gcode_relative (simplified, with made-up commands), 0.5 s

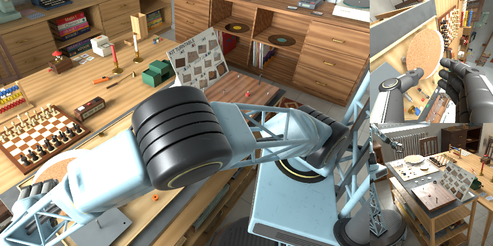R 771 316 996, 46 -66 -59, 40 -44 80, 36, tips 0 -31 176, 30 28 178, 0 28 178, -30 28 178. Base. Camera 223 590 1709, 25 -70 -67, -95 -32 -1

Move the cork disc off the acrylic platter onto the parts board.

G91 G1 X9.7 Y15.6 Z-87.0 A2.9 B-1.4 C-11.0 S36.5
